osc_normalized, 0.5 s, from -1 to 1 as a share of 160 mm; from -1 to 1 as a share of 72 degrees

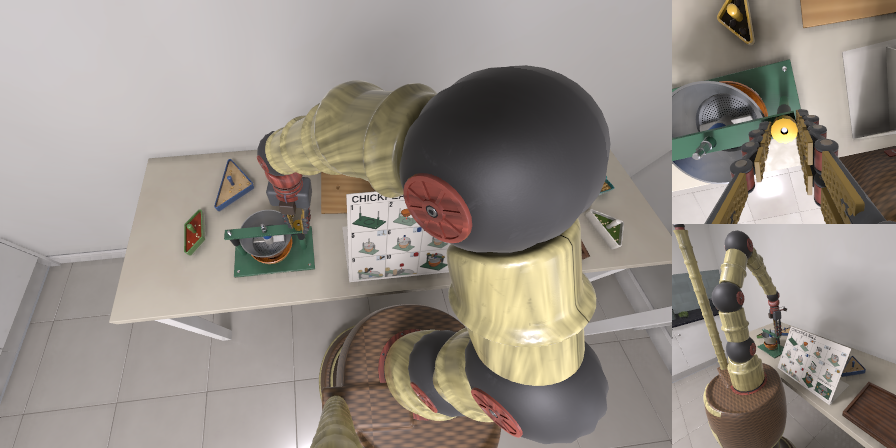R 404 275 182, 0 0 -100, -13 -99 0, 28. Camera 37 192 873, 46 -3 -89, -5 -100 0

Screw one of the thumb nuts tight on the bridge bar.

[-0.002, -0.001, 0.004, 0.002, 0.002, -0.824, 1.00]
